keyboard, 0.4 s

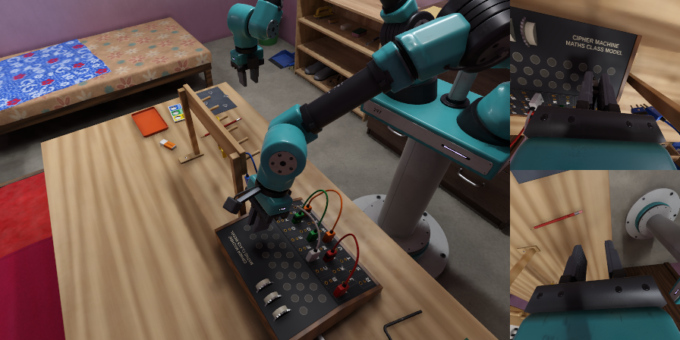R -49 527 957, 0 100 0, 87 0 50, 32. L -21 570 406, -29 94 -16, -50 -1 87, 11. Camera 689, -4 71 71, 100 5 0

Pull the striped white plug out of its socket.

L> a4 f10 s1 z13
